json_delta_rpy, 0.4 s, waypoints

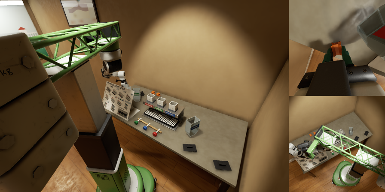R 885 156 41, 0 -1 -100, -99 -14 0, 32. Base. Camera -498 -367 890, 82 16 -55, 14 -99 -8

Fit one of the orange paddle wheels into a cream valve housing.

{"arm": {"position": {"x": -3.8, "y": -4.3, "z": 150.0}, "rotation": {"roll": 0.2, "pitch": 0.1, "yaw": 9.3}, "grip": 0.23}}
